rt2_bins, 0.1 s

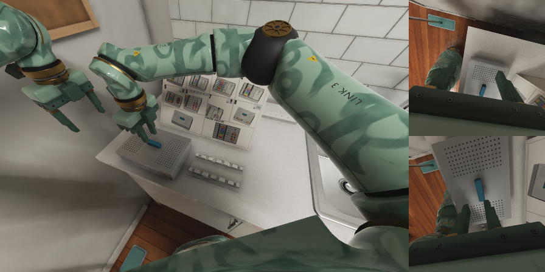R 455 92 132, 1 0 -100, 82 -57 0, 28. L 509 253 191, 0 1 -100, 82 -57 -1, 78. Base. Head -13 50. Camera 139 -17 466, 63 -14 -77, -22 -97 0

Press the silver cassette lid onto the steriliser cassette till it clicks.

0 123 127 138 128 128 128 189 128 128 128 128 128 128 73 128 128 128 128 128
